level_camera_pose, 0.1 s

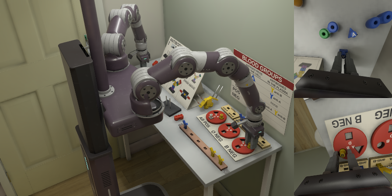R 381 1123 1154, 0 100 0, -38 0 92, 28. L -113 1131 1878, 0 100 1, -37 -1 93, 13. Base. Camera 1164, -5 58 81, 100 8 0
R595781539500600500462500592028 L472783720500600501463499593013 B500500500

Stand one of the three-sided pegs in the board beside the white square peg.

L472781720500600501463499593008
